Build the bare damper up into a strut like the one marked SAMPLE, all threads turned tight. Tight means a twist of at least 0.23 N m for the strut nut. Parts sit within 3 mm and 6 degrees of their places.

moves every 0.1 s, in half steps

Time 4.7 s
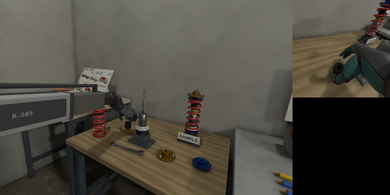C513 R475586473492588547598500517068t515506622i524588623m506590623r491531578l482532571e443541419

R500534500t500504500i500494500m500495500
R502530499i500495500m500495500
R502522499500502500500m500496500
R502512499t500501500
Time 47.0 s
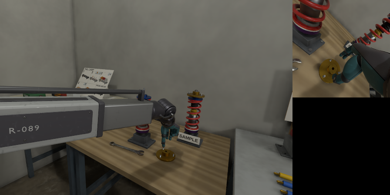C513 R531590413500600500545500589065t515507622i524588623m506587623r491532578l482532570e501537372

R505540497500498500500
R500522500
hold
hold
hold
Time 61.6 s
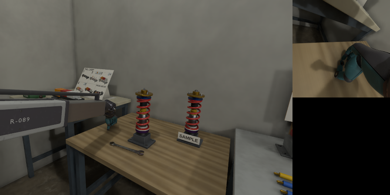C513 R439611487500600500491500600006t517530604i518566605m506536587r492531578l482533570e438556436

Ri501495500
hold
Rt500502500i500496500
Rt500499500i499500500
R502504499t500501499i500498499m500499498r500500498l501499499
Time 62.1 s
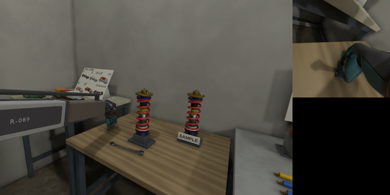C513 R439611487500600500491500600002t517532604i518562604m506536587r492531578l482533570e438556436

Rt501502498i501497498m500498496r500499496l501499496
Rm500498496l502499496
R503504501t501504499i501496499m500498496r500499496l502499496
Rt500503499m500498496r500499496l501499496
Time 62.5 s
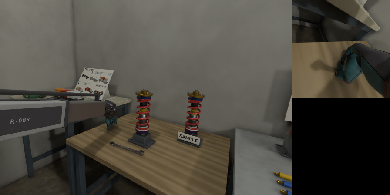C513 R439611487500600500491500600000t518533603i519561603m506534583r492530575l483531566e439557436

R502504499m500498496r500499496l501499496
Rm501499496r500499496l501499496
R500506500m501499496r500499496l501500497
Rm500499496r500499496
hold
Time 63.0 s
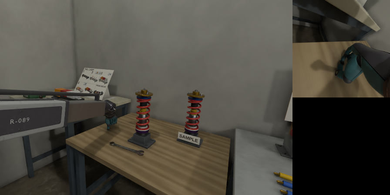C513 R439611487500600500491500600000t518534604i519561603m507532576r492528569l484530560e438557436

Rm500500497r500500497l500501499
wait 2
R503502501i500496499m500501498r500500497
R503492501e498490501
R500478500e500476500
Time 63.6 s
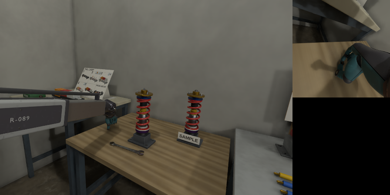C513 R439610487500600500491500600000t518534604i518561604m507533573r492529567l483531559e439556436

R500460500e500460500
R502448499e500450500
R503454501e501454502
R503460501e501460502
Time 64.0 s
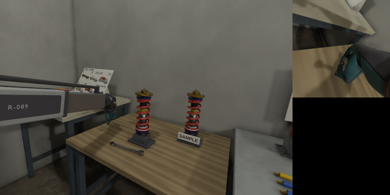C513 R439601487500600500491500600000t518534604i518561604m507533572r492529566l483531559e438547436

R500462500e500460500
R502462499e500460500
R502458499e500456500
R503454501e500454500
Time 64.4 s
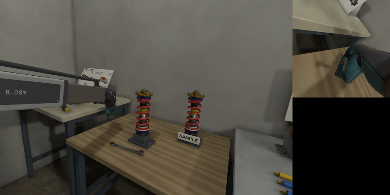C513 R439591487500600500491500600000t518534604i518561604m507533572r492529566l483531559e439538436

R501454502e501454502
R500454500e500454500
R500456500e500456500
R502462499e500462500
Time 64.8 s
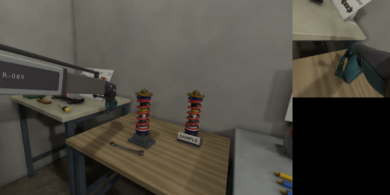C513 R439582487500600500491500600000t518534604i518561604m507533572r492529566l483531559e438528436

R502476499e502474499
hold
hold
hold
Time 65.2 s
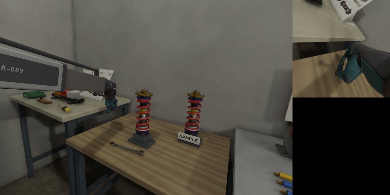C513 R439580487500600500491500600000t518534604i518561604m507533572r492529566l483531559e438525436

hold
hold
R509480496500502500500
R518462491500506500500
R532444479500510500500
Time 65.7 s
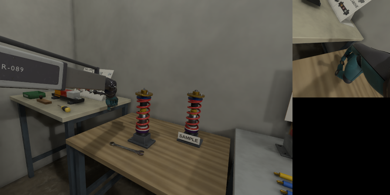C513 R441577486500600500492500600000t518534604i518561604m507533572r492529566l483531559e439521435

R544434469498512501500
R554426462500514500500
R559426459500518500500
R561426458500520500500
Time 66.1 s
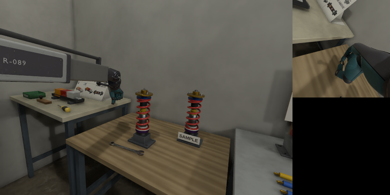C513 R452561478500600500504500600000t518534604i518561604m507533572r492529566l483531559e446508427

R564426455498520501500
R564426455497520499500
R564426455499520498500t499502498i501495498r499501498
R564428455500520500500
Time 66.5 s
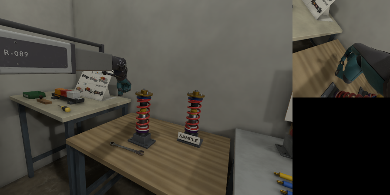C513 R465545469500600500519500598000t518534604i518561604m507533572r492529566l483531559e453495418

R564428455500520500500
R567428456499522498500
R565430457499520498500
R566432454498520501500
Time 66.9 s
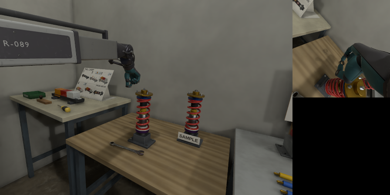C513 R479529459500600500534500594000t517534604i519561604m507533572r492529566l483531559e461482410

R567434453498520501500
R566444454499516498500
R563458458499514498500
R555486464500512500500
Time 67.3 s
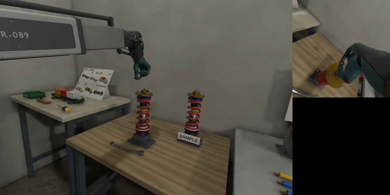C513 R493517449500600500545500589000t517534604i519561604m507533572r492529566l483531559e470471403

R545516470500510500500
R527532482499508498500
R510534493
R504520499
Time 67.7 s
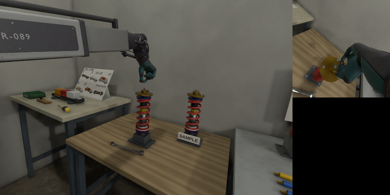C513 R499521445500600500550500587000t517534604i519561604m507533572r492529566l483531559e474475400

hold
R500500500
hold
hold
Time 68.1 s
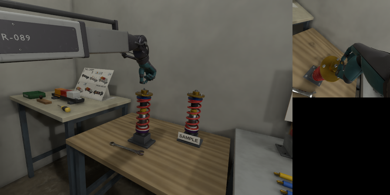C513 R499523445500600500550500586000t517534604i519561604m507533572r492529566l483531559e474476399

hold
R501504502
R501508502
R501510502
R500512500
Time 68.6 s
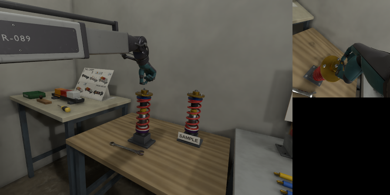C513 R499524445500600500550500586000t517534604i519561604m507533572r492529566l483531559e474477400

R500512500
R501510502
R501510502499500503500
R501510502
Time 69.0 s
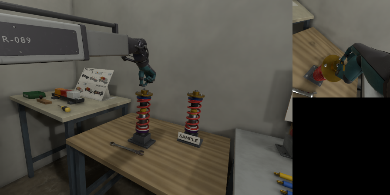C513 R499527445499600500550500586000t517534604i519561604m507533572r492529566l483531559e474479400

R503510501
R502510499
R502508499
R500506500
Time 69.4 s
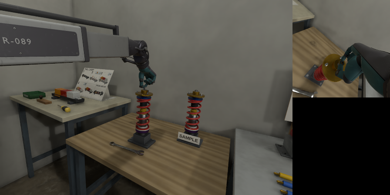C513 R499529445499600500550501586000t517534604i519561604m507533572r492529566l483531559e475481400

R501506502
R501506502
R501504502
R501504502
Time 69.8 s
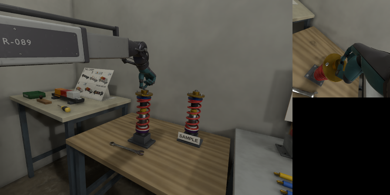C513 R499530445499600500550501586000t517534604i519561604m507533572r492529566l483531559e474482400

R503504501
R501500502
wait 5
Rt500501499i501497499r500500499
Ri500499500l501500500
Rt500499500i500501500r499500500l499500500
R503500501500494500500r499500500l499500500
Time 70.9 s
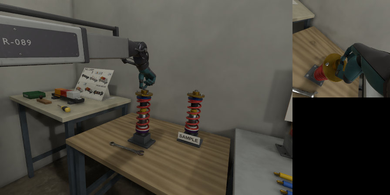C513 R499530445499600500550501586000t517533604i519562605m507533572r492529566l483531558e474482400

R503498501500464500500t500498500i500501500r499500500l500500501
R504498502500430500500i500501500r501500500l501500500
R502498503502406499500t500496500i499504500r501500500l501500500
R502500503503396501500t500495501i499505500m500501506r500500503l500500502
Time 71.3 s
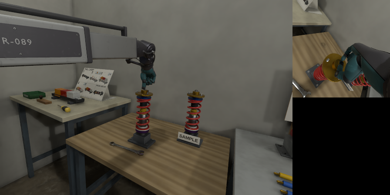C513 R500530445501600499508501600003t518531604i518564605m507533572r492529567l482531558e485481399

R502504503503400501500t500496500m500502510l500500507
R502506503501412502500t500499499i500502500m499502511l500500505
R501504502501446502500t500501499r500501503l500501508
Rm499501504r500501503
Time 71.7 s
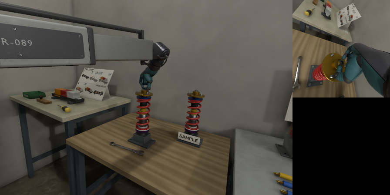C513 R500530446501600500453500588009t518527604i518568605m507535582r491529570l482531563e499482405

R500500500499496503500i500499500m500501503r500501503l500501504
Rr500501503l501501502
Rm500501502r500501503l501501502
Rr500501503
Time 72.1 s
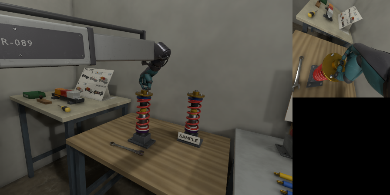C513 R500530446500600501449500586008t518528604i518567605m506536586r492531575l482532568e500482406

Rl500500502
Rt500503500i500497500l500500502
R500500500t500505500i500495499r500500501
hold
Ri501495499
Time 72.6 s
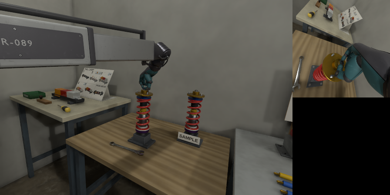C513 R500530446500600500449500586002t518532604i518563604m506536587r492532578l482532570e500482406

Rt500499500i501495499
Rt500497500i500500501
Rt500500499i500498499m500500499r500499499l501500500
Rt500504498i500496497m500499496r500499496l501499497
Rt501506497i501494496m500498496l502499496
Rm500498496r500499496
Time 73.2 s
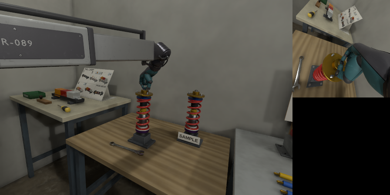C513 R500530446500600500449500586000t518533603i519561604m506535583r492531575l483531567e500482406

R500498500500520500500t500506498i501493497m500498496r500499496l502500496
R499498498499554498500t500506498m500498496r500499496l502500496
R499500498499582498500m500499496r500499496
R501500497500596500500m501499496r500499496l501499496
